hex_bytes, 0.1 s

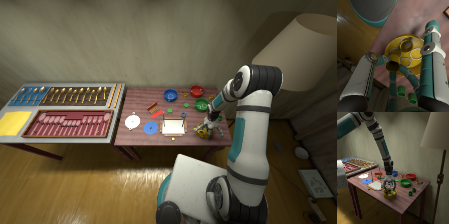R 314 884 402, 12 98 -14, 29 10 95, 31, tips 0 -24 147, 101 -33 139, 14 19 147, -13 18 147, -93 -30 143. Base. Camera 968, 0 84 54, 100 0 0

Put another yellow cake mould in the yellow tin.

80F81387B800800800E6C800800800800800800800800800800800800800800800800800800
